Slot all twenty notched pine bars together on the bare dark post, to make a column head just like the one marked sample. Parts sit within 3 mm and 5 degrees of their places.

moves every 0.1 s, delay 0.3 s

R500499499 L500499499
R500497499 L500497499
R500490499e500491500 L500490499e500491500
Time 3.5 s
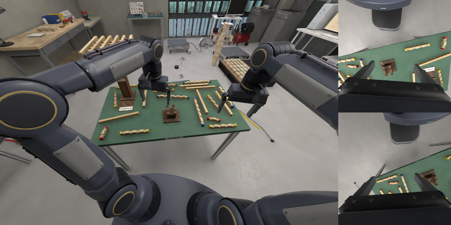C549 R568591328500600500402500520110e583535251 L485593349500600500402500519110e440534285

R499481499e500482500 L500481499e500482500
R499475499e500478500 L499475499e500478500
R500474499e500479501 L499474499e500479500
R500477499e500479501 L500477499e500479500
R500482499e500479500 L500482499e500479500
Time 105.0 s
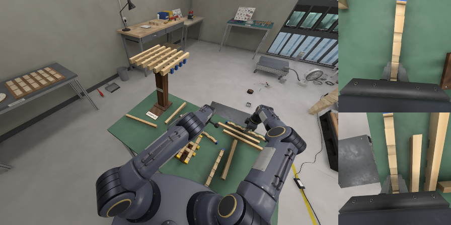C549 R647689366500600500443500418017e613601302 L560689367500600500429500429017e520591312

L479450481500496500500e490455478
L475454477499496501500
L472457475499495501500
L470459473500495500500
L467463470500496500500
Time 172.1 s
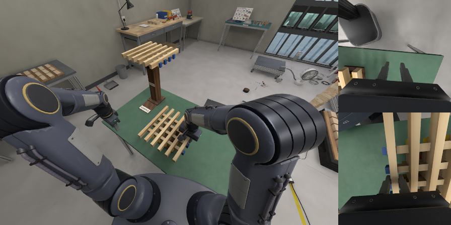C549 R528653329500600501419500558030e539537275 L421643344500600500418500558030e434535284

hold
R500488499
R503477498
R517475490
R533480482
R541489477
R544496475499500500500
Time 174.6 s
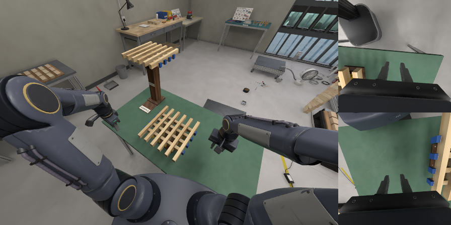C549 R561643311500600500419500558030e567531253 L421643344500600500418500558030e434535285

done
